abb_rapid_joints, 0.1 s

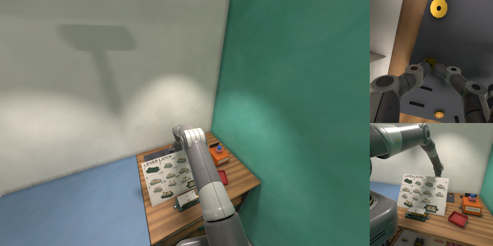R joints -7 64 -2 63 -15 62 -45, 759 77 57, 0 0 -100, 83 55 0, 2, tips 0 -13 176, 30 113 166, 0 13 178, -30 113 166. Torso joints 818. Base. Camera 28 143 906, 82 -13 -56, -15 -99 0
MoveAbsJ [-7.2,63.9,-1.6,62.9,-15.3,62.4,-44.8], vmax, fine, tool0;
g_MoveTo 2.4;
Set_thumb [0.0,-12.8,175.9];
Set_index [30.3,113.0,166.0];
Set_middle [0.0,12.9,178.2];
Set_ring [-30.3,112.6,166.4];
Set_torso [817.5];
Set_base [0.0,0.0,0.0];

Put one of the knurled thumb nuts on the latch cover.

MoveAbsJ [-7.3,61.6,-1.7,63.3,-16.0,64.8,-45.6], vmax, fine, tool0;
g_MoveTo 0.0;
Set_thumb [0.0,0.8,169.5];
Set_index [30.3,105.0,171.0];
Set_middle [0.0,-9.5,167.5];
Set_ring [-30.3,104.6,171.5];
